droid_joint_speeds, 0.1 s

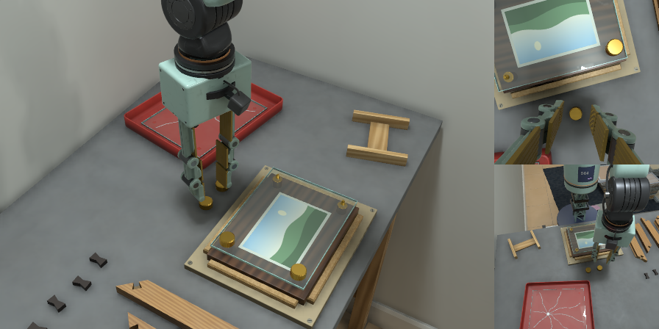R joints 9 50 91 0 40 14, 870 -125 79, -2 1 -100, 39 92 0, 44. Torso joints 168. Camera 456 507 808, 35 -65 -68, -87 -49 2

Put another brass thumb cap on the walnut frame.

[0.02, 0.12, -0.09, 0.02, -0.06, -0.87, 0.75, 0.000]
